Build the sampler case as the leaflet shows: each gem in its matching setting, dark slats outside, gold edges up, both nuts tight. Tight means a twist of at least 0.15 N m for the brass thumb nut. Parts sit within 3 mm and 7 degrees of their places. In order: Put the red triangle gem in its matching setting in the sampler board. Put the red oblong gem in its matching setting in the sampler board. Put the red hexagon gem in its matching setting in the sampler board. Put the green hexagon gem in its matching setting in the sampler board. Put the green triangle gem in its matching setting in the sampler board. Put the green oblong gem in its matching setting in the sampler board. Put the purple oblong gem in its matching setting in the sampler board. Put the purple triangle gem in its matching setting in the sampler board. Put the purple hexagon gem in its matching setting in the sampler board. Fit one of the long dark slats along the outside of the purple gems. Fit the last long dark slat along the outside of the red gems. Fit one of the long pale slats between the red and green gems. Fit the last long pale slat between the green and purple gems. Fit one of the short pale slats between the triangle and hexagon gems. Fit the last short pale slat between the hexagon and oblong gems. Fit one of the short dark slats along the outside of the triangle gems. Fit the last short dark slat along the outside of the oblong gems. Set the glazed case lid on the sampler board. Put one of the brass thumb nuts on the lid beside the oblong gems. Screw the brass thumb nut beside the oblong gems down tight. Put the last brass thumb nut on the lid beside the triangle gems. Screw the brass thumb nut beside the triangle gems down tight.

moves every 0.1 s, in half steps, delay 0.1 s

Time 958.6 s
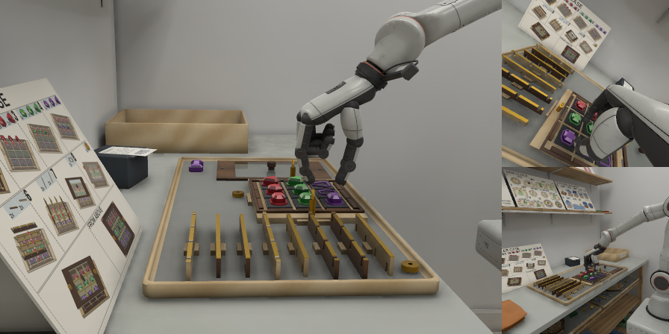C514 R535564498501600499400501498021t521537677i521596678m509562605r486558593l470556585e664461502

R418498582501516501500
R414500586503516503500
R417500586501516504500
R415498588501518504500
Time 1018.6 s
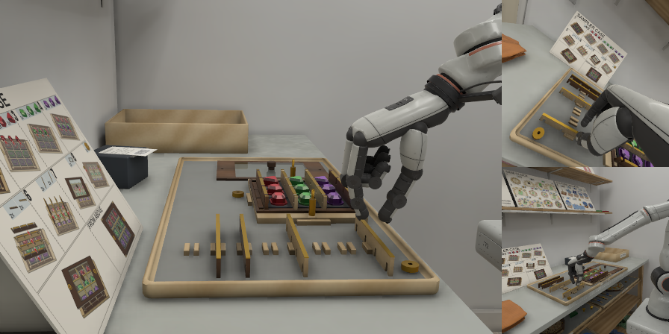C514 R549564447491600500400491500003t521548677i522584678m508561605r486557594l470555585e664461507

Ri499500500
R500500503
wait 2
R500512503
R500524503
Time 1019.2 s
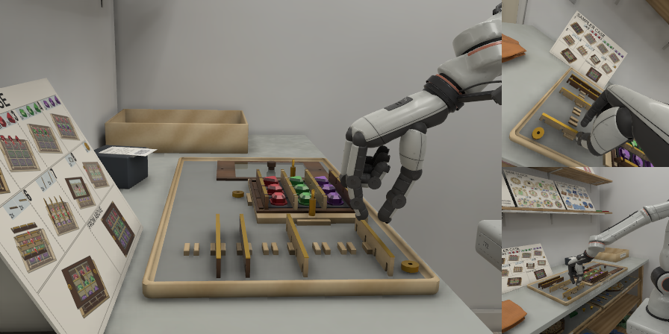C514 R549565447491600500400491500003t521548677i522584678m508562605r486557594l470555585e664461507

R500530503
R499526501499498501500
R499518501
R501510501
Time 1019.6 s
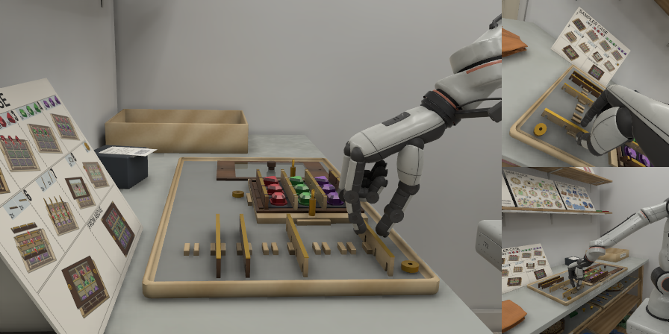C514 R549571447491600500400491499003t521548677i522584678m508562605r486557594l470555585e662460505

hold
hold
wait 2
Rt500503500i500498500
Rt500505500i500496500
